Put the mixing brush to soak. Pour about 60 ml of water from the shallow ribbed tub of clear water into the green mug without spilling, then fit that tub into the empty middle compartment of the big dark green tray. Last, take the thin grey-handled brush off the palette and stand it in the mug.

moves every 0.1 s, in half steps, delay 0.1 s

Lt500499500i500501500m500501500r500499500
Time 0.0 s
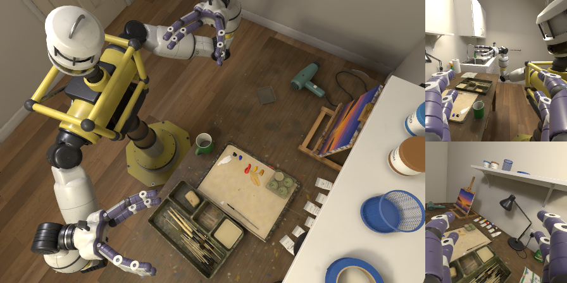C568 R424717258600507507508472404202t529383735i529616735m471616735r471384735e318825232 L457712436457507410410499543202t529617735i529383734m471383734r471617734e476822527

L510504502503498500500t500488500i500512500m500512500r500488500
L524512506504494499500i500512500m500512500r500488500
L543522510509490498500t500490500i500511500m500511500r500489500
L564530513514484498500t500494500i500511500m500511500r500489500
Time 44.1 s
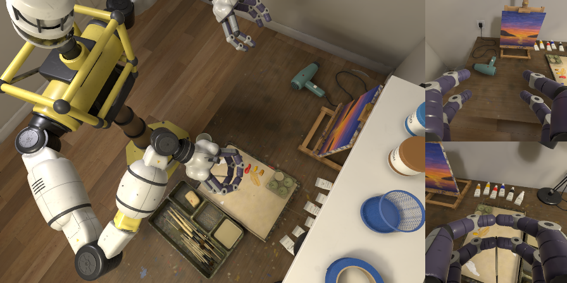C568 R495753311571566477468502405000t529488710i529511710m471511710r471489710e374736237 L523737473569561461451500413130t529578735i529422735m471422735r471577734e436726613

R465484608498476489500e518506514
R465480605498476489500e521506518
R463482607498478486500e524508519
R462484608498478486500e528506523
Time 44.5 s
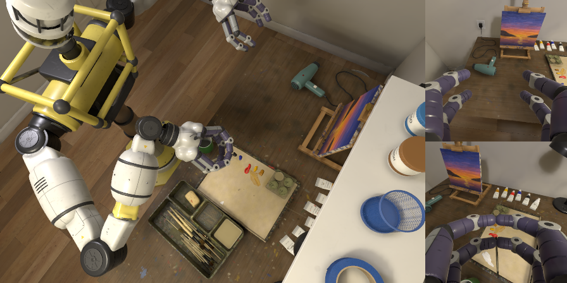C568 R487749334581558488484501401000t529488710i529511710m471511710r471489709e378736240 L523737473569561462451500413130t529578735i529422735m471422735r471577734e436726612

R465482605498478486500e533530532
R467482598499478487500e534550539
R472488583499480490500e528538532
R477490568499484490500e520514523
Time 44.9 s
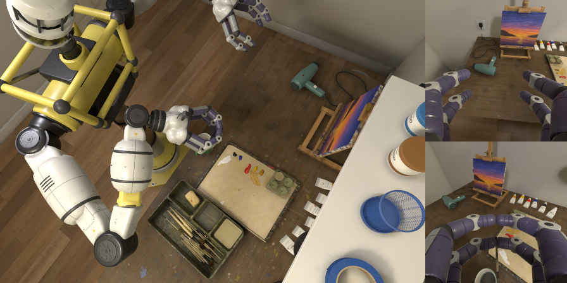C568 R480744357587549500499501400000t529488710i529511710m471511710r471489709e385742247 L523737473569561462451500413130t529578735i529422735m471422735r471577734e436726612

R481492551499488493500
R488494535500492494500
R496498517t500500499
R500500506i500499499r500501500
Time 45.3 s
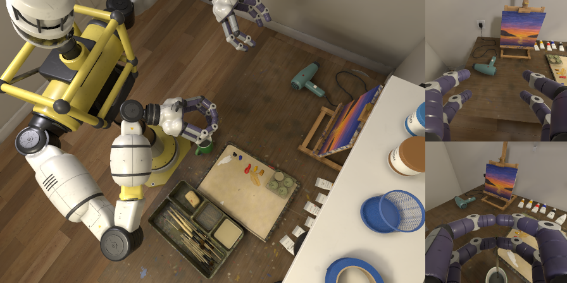C568 R476743367590544505506500400000t529488710i529511710m471511710r471489709e389744251 L523737473569561462451500413130t529578735i529422735m471422735r471577734e436726612

hold
Rt500501500
hold
hold
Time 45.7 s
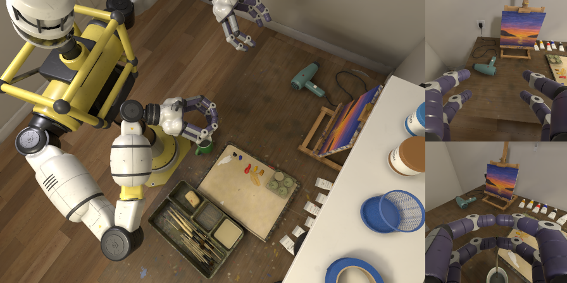C568 R476743367590544506507500400000t529488710i529511710m471511710r471489710e389744251 L523737473569561462451500413130t529578735i529422735m471422735r471577734e436726612

R500508500i500498499e500518506
R500520500500500503500e499546511
R500538500500500506500t500502499e496554511
R500550500498500507500
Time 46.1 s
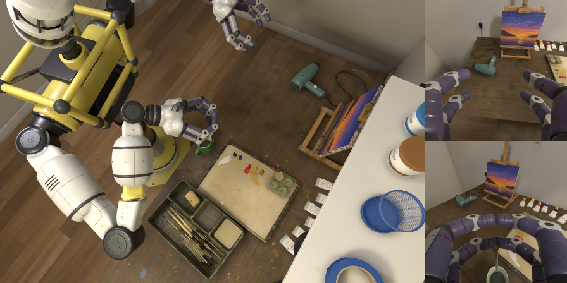C568 R476746367589546506507500400000t529488710i529511710m471511710r471489710e389749252 L523737473569561462451500413130t529578735i529422735m471422735r471577734e436726612

R498560501498500507500
R498562501499500508500m500499499e489528499
R500564500499500508500e489528502
R502560499500500506500e486528499
